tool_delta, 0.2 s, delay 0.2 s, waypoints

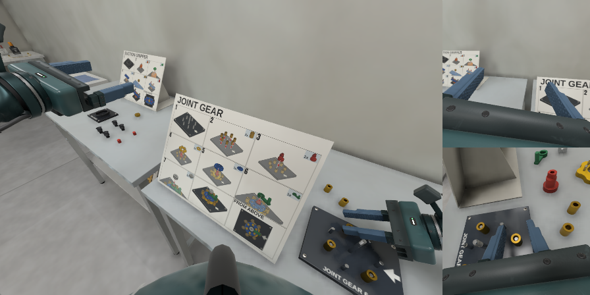R 320 398 188, -70 58 42, 51 0 86, 38. L -254 105 369, 38 7 92, 88 27 -39, 110. Base. Camera 1296, 0 64 77, 100 0 0

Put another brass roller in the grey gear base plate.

R541513517500500500500 L500500500 B500500500
